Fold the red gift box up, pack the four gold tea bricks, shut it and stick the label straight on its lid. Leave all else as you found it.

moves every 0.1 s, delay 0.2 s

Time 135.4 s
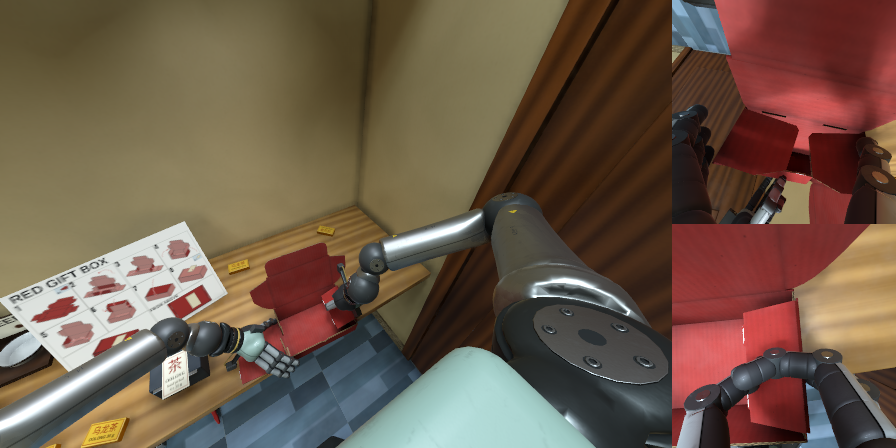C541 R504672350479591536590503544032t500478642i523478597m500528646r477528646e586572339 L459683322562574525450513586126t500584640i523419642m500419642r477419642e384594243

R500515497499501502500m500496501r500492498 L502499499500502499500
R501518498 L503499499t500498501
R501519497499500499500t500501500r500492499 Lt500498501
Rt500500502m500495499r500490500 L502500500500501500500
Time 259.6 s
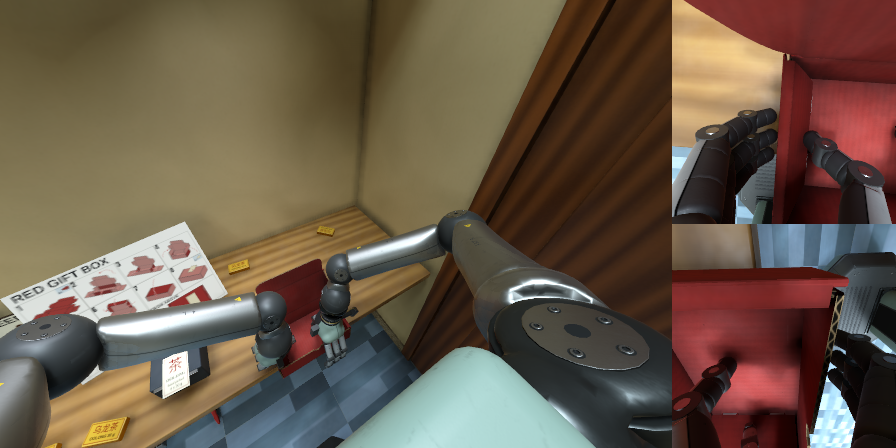C541 R490687324485598492556502417096t500441645i523554647m500554647r477554647e568585342 L454682317478595523585508552024t500529645i523485647m500487647r477485647e411578276

L498502499497500500500i500505500r500505500
L498502499i500505500m500499500r500505500
L498502499i500505500m500499500r500506500
Li500501500m500502500r500503500
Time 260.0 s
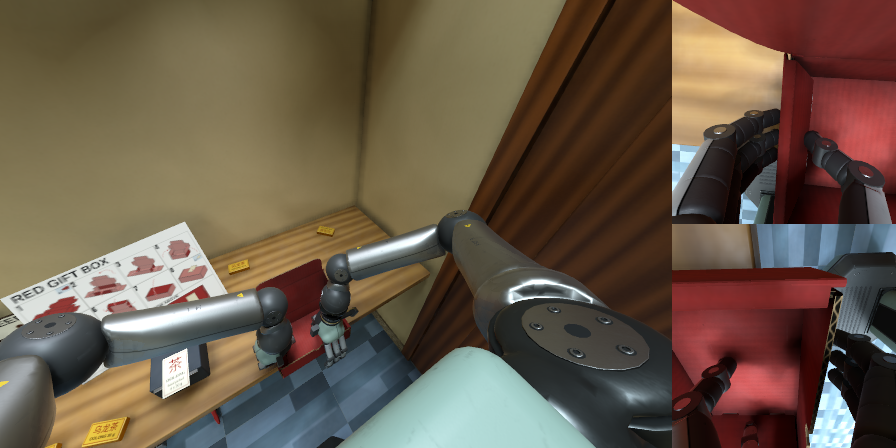C541 R490687324485598492556502417096t500440645i523554647m500554647r477554647e568585342 L454682317478596520585509551020t500529645i523490647m500491647r477490647e411578277

Lt500487496i500505497m500508497r500505497
Lt500475490i500511494m500514494r500510494
Lt500465485i500516492m500517492r500515492
L498501499499500501500
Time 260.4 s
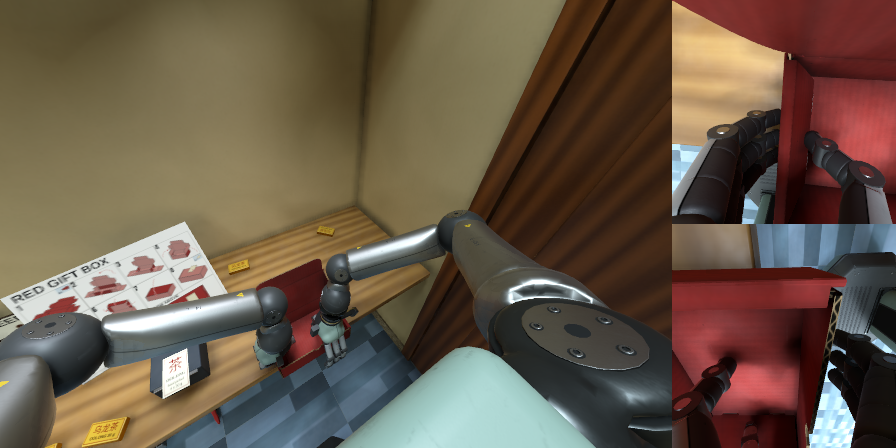C541 R490687324485598492556502417096t500440645i523554647m500554647r477554647e568585342 L454682317478596519585509551018t500528645i523492646m500493647r477493646e411578277

Lt500469487m500517492
Rt500506501 Li500516493m500517492r500514493
Li500515493m500517492r500514493
hold
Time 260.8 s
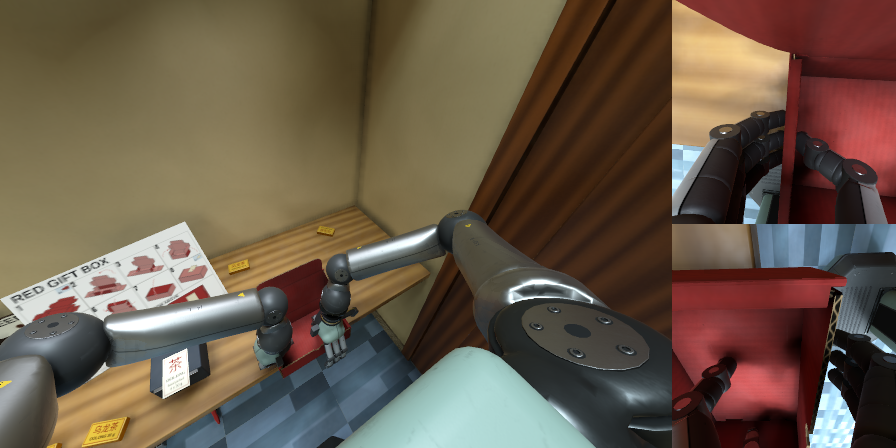C541 R490687324485598492556502417096t500441645i523554647m500554647r477554647e568585342 L453683316477595518585511551003t500518642i523496645m500497645r477498644e412578277

L501500500m500516492
L502502500498500502500t500477489r500513494
L502504500496500506500e522498510
L502507500495500508500e529497512
L502509500495500507500e528499510
Rt500506502 L502509500496500505500t500476489i500514494m500515493
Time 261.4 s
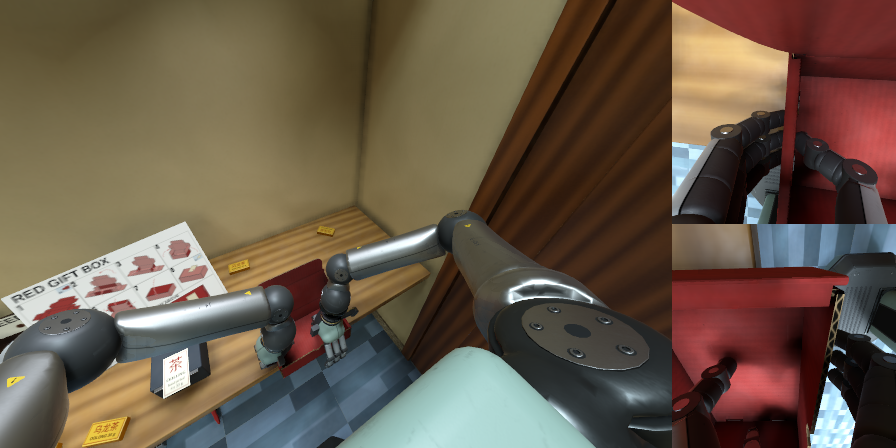C541 R491687324485598492556502417096t500441645i523554647m500554647r477554647e568585342 L454683317471595515584517551003t500518642i523496645m500497645r477498645e419577281

hold
Rt500507502
hold
hold
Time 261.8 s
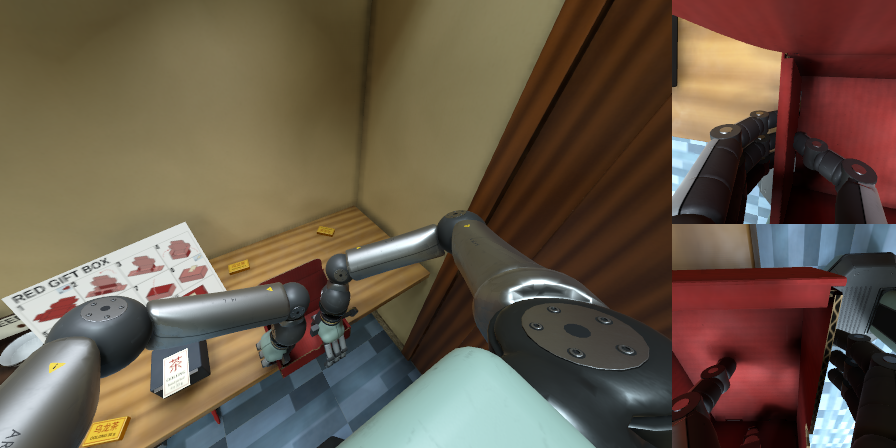C541 R490687325485598492556502417097t500440645i523554647m500554647r477554647e567586343 L453683317465593512583524551002t500517642i523495646m500496646r477497645e424577283

L500510499498501502500
L501512499497501504500
Rt500508502 L501514499496500505500
L501515499495500505500
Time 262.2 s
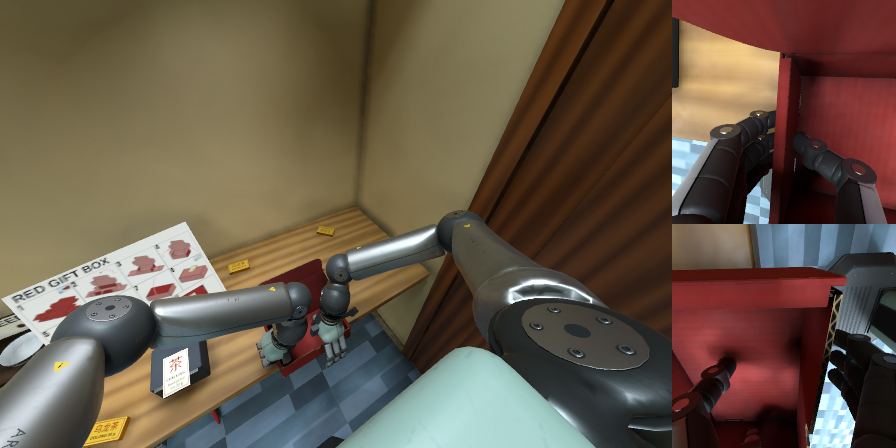C541 R490687325485598492556502417097t500440645i523554647m500554647r477554647e567586343 L454683318463592511583526550002t500516642i523494646m500496646r477497645e425577283

L500515499496500504500
hold
hold
L497514497t500482492i500519491
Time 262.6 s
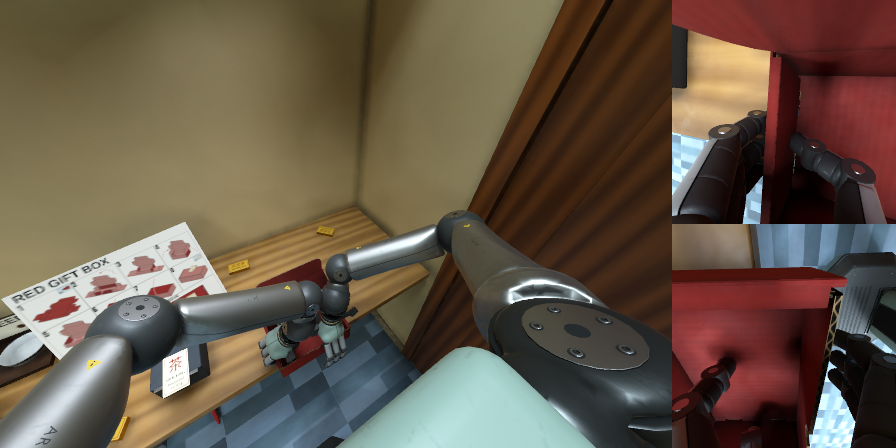C541 R490687325485598492556502417097t500440645i523554647m500554647r477554647e567586343 L454684318457590508580534549001t500513640i523492647m500494647r477496646e432578284

L496515496
Rt500509503 L494517495
L493518494
hold
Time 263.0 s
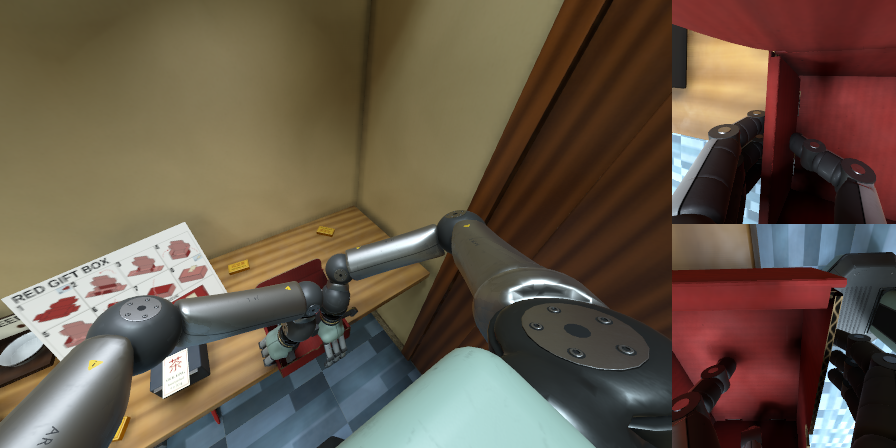C541 R490687325484598492557502418097t500440645i523554647m500554647r477554647e567586343 L454684318457590508580534549001t500513639i523491647m500494647r477495646e432579284

Rt500509502
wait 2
L495512495501500495500t500491497i500510496m500510496r500508497
L497507496504500490500t500500501i500501500m500501500r500501500
Rt500509501 L500502498507501486500t500501500i500499500m500499500r500499500
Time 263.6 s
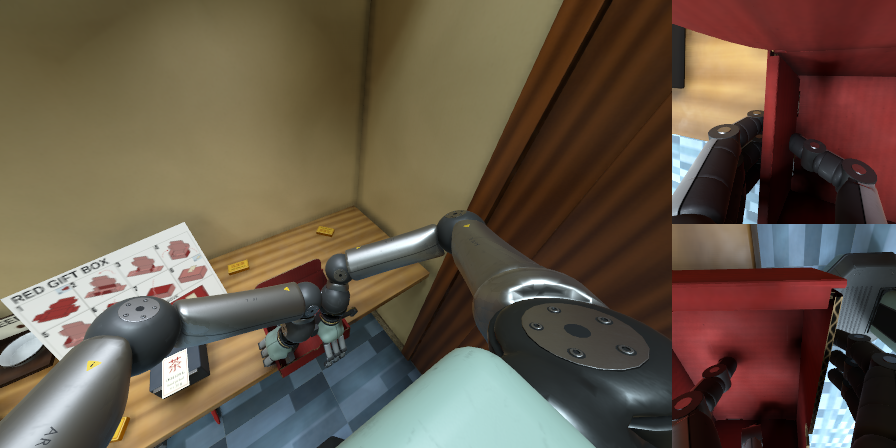C541 R489687324484598492557502418096t500441646i523554647m500554647r477554647e566586343 L453685318458590509581533549001t500512638i523491647m500494647r477495646e429578284

L503496499508501484500
R504512497 L505486501508500485500t500500499i500499499m500500499r500500499
L506478502508500487500t500500499m500500499
Rt500506502 L505471502t500505500i500496499m500498498r500499498
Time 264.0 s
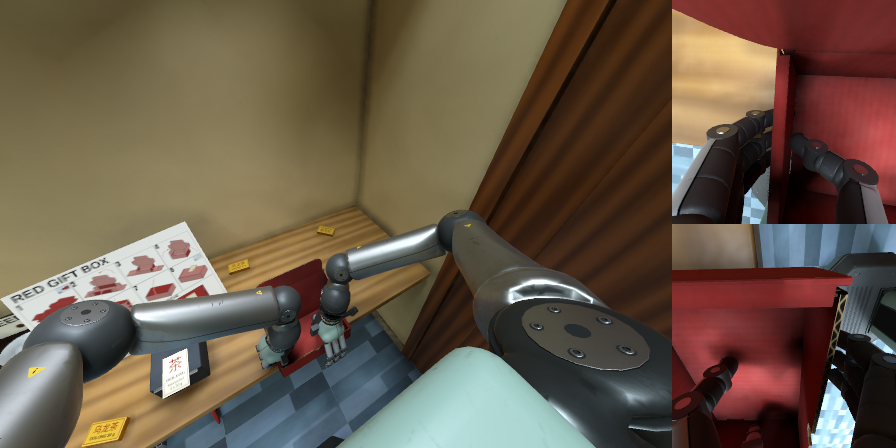C541 R491687324485598492556502417094t500443645i523554647m500554647r477554647e568585342 L455683317477596518585511551006t500514639i523489648m500490648r477491647e413575278

L504466503502500497500t500513504i500490499m500492498r500492498
L506467504t500518505i500483498m500486497r500486497
Rt500506502 L507472504t500515505m500484497r500484497e504477506
L508484505i500493500m500490499r500489499e512479509
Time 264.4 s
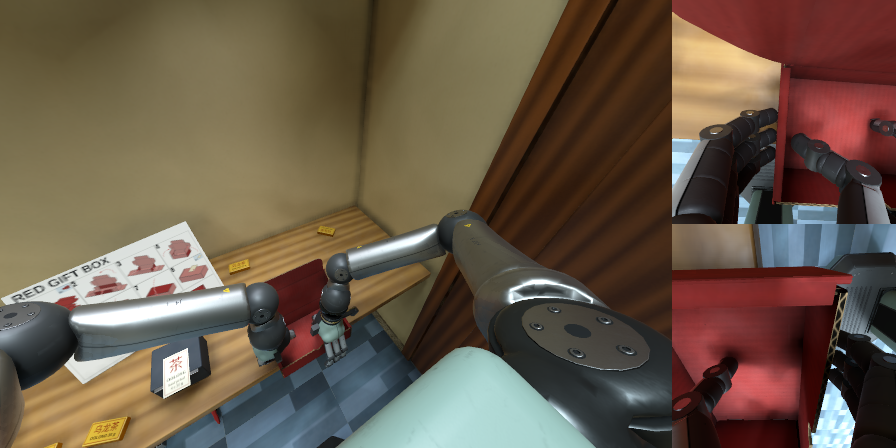C541 R491687324485598492556502417095t500442645i523554647m500554647r477554647e568585342 L457671318486596524586500552020t500521640i523482647m500483647r477482647e406568277

L509495506i500500501m500497501r500496501e513488508
L507503505t500501501r500501501e510498505
Rt500507501 L503509502i500502500m500502501r500503501
Rt500506501 L501513500t500498501
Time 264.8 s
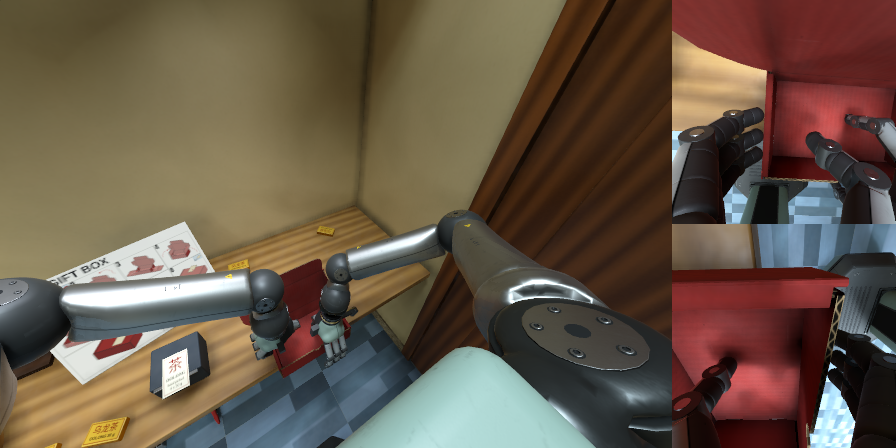C541 R490687324485598491557502418096t500441645i523554647m500554647r477554647e568585342 L460665320486596524586500552043t500532644i523472647m500471646r477471646e410562280

L500512500
L499509500t500497500
L500510500t500497500
L500509500r500499503
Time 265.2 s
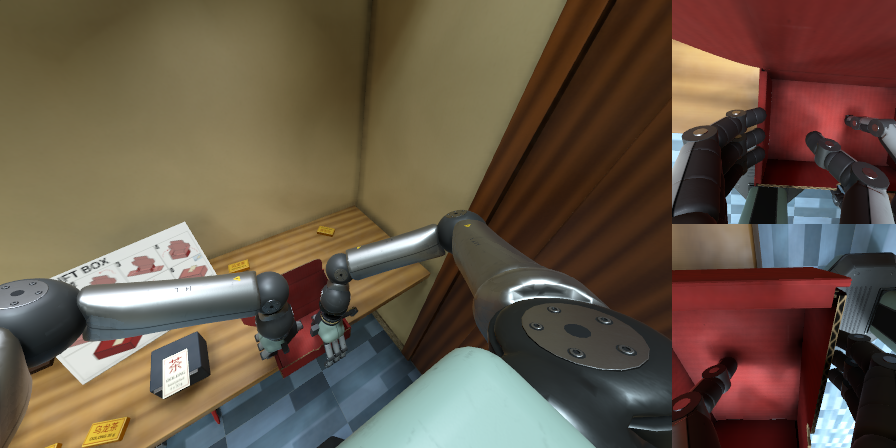C541 R490687324485598492556502417096t500441645i523554647m500554647r477554647e568586342 L461669321485596523586500552040t500531645i523473647m500473647r477474645e412564280

hold
hold
Lr500498504
L500508500
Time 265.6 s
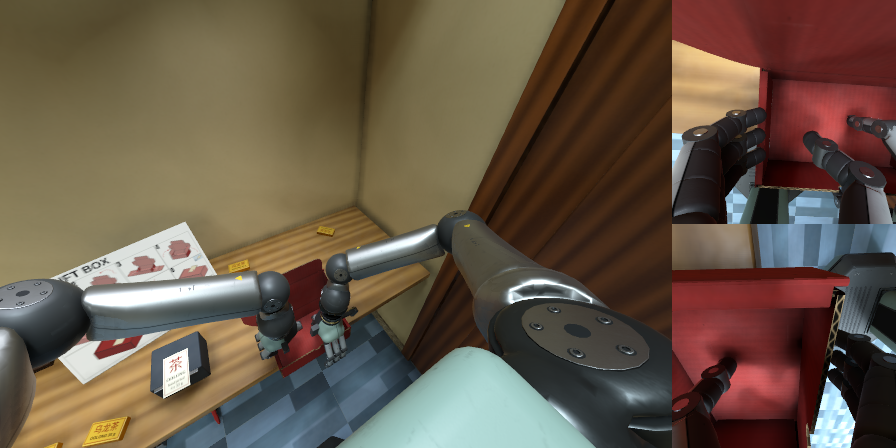C541 R490687325485598492556502417096t500441645i523554647m500554647r477554647e567586343 L461669321485596522586501552038t500529645i523473647m500473647r477475645e412564281

L500510500r500497505
L500512500
Rt500507502
Lr500496505
Lr500495505
hold
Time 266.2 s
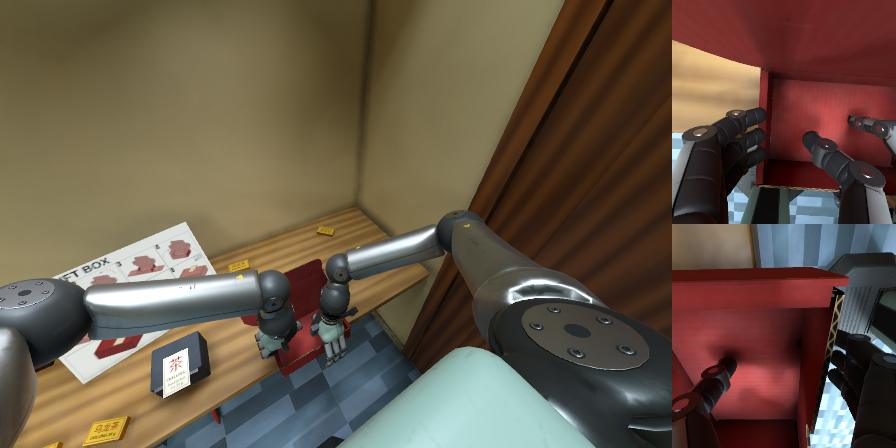C541 R490687325485598492556502417096t500441645i523554647m500554647r477554647e567586343 L460669321485596522586502551038t500529645i523473647m500473647r477475645e412564281

L500511500t500502500i500498500m500498500r500492505
L499503499t500505500i500494500m500495500r500487505
L497494498t500509500i500491500m500492500r500482505
Rt500507503 L488491493507500499500t500511500i500489500m500489500r500477502
L478489488510500500500t500512500i500489500m500488500r500483499
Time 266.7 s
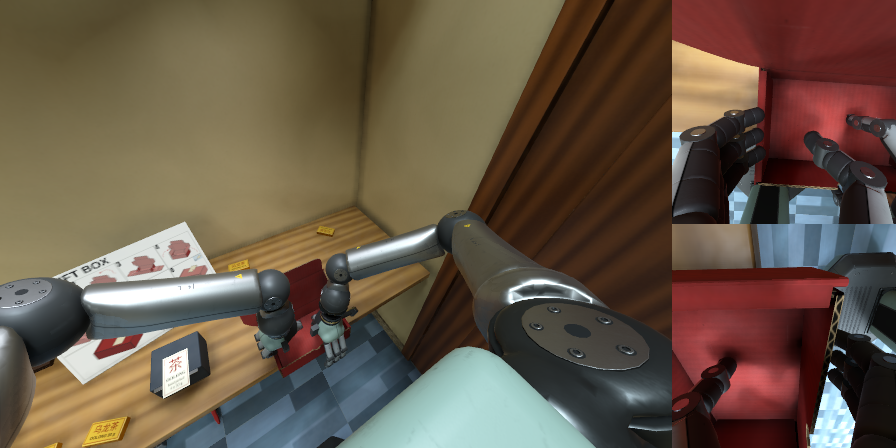C541 R490687324484598492557502418096t500441645i523554647m500554647r477554647e567585342 L460668320485596522586501552045t500532645i523469647m500469647r477468649e411563280

L466486482506502498500t500512500i500488500m500488500r500492497
L457484479501504495500t500513500i500488500m500488500r500495497
L452486480495507492500
L452490483492510489500r500498499
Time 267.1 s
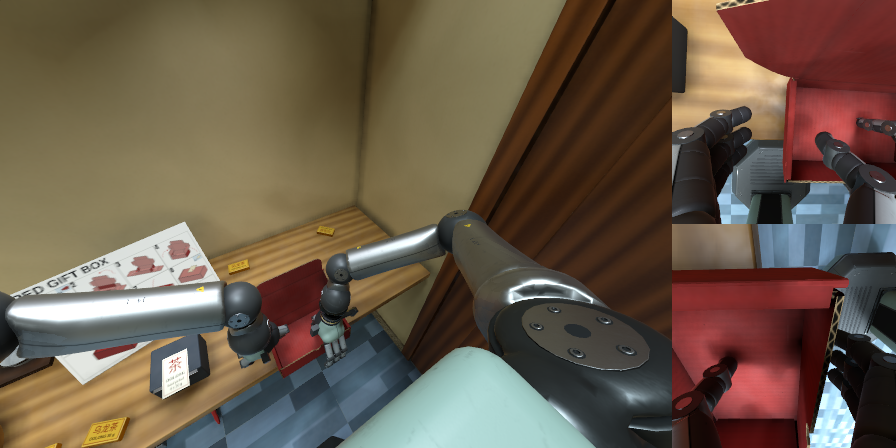C541 R490687324484598492557502418096t500441646i523554647m500554647r477554647e568585342 L447662313489595530587494549072t500545645i523455647m500455647r477452648e393558270

Rt500506501 L456495492493513485500
Re489506500 L462502501495514482500e465500451
L463505516497513483500e480503469
Rt500506501 L466506527498511486500e495504490
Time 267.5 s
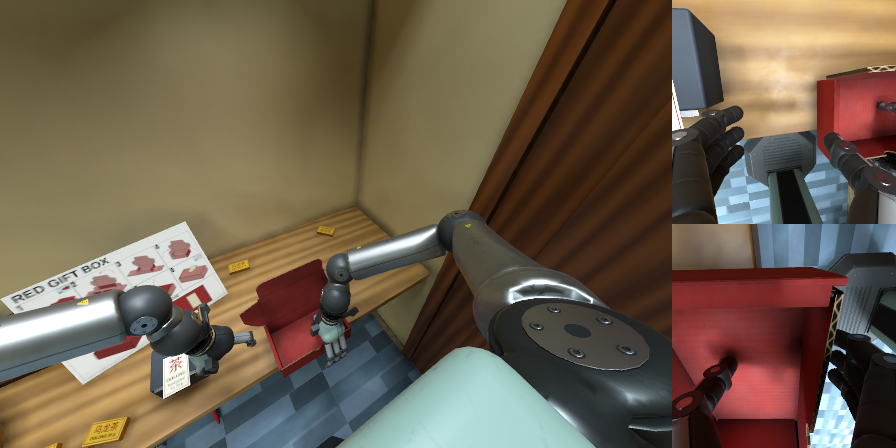C541 R491687324485598492556502417096t500441646i523554647m500554647r477554647e568586342 L429660309513597521592480535082t500551645i523451647m500451647r477450647e374555247

L474504532499506492500
L483502533500502497500
L496503526501500498500
L507503518501500498500
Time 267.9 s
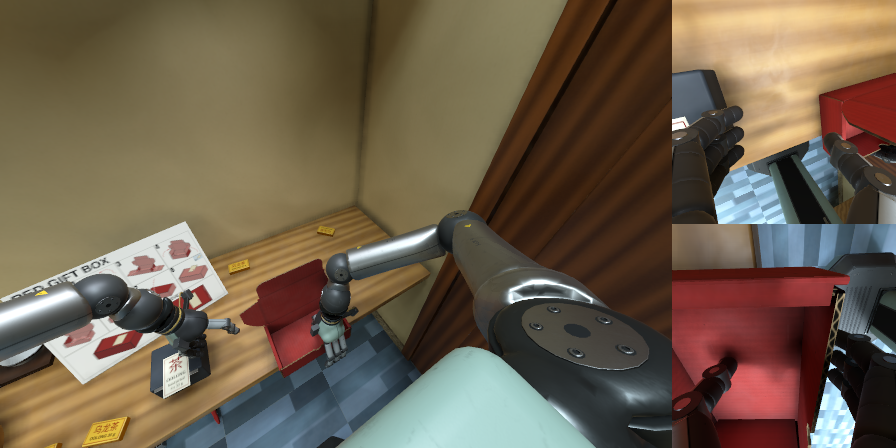C541 R491687324485598492556502417095t500441645i523554647m500554647r477554647e568586342 L417662321528594517591468525083t500551645i523451647m500451647r477450647e374556247

L515503511502500498500
L519503506502500497500
L518504491502500497500
Rt500505501 L516504478502500497500
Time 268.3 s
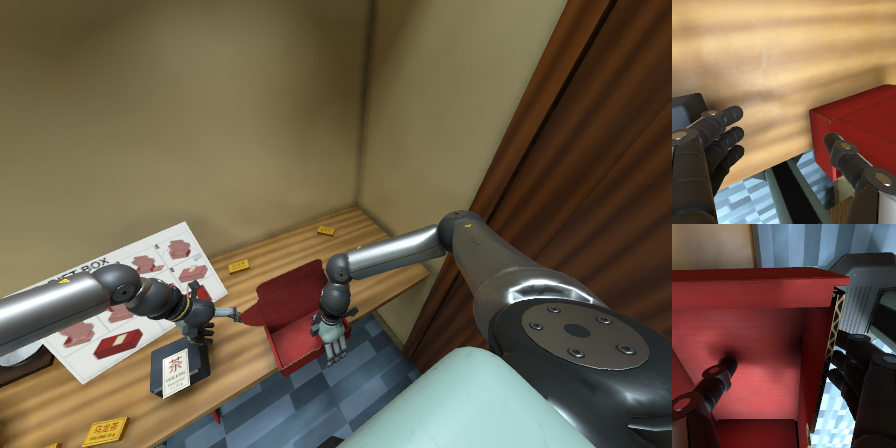C541 R491687324485598492556502417096t500441645i523554647m500554647r477554647e568586342 L422663327532593519590464524083t500551645i523451647m500451647r477450647e377559251

L512504479
L511504486501500498500
L512504491502500497500
L514505493502500497500
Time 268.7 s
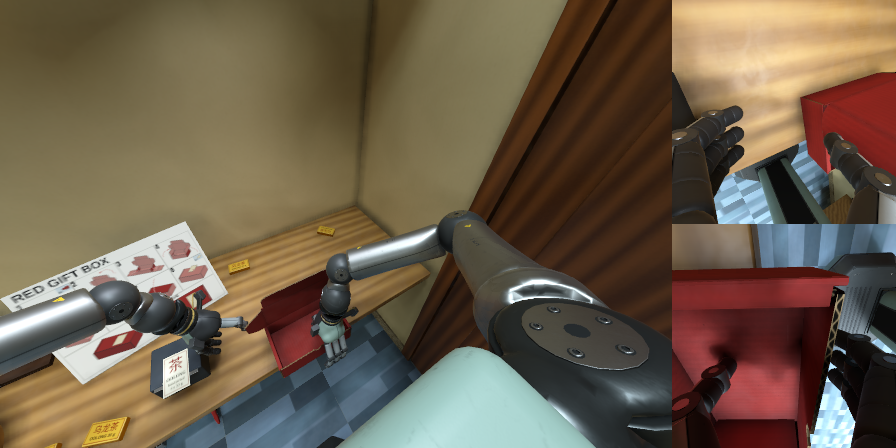C541 R491687324485599492556502417096t500441645i523554647m500554647r477554647e569586342 L427664320534591521589461524083t500551645i523451647m500451647r477450647e374561246

L515504496502501496500
Rt500506502 L515502500502501496500
L516499504t500502500
L518497507
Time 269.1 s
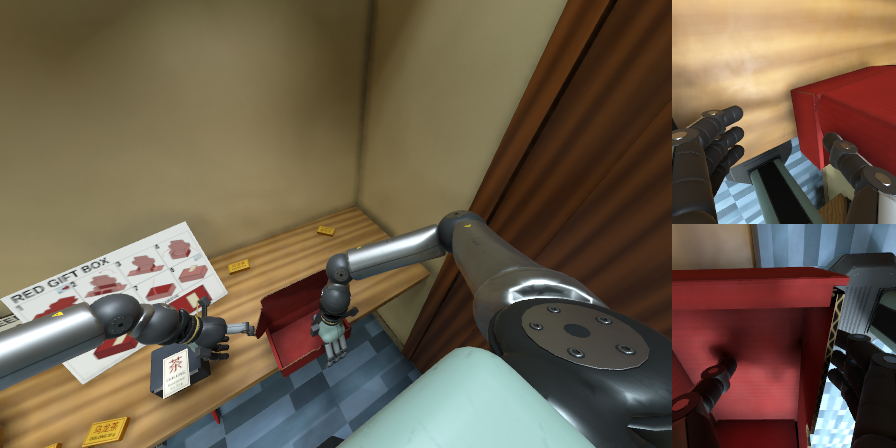C541 R491687324485598492556502417096t500441645i523554647m500554647r477554647e568586342 L434666318540588525586455523081t500550645i523451647m500451647r477450647e373565243

L519497511t500504500
L518497514
L516497517t500506500
L514497519t500506499
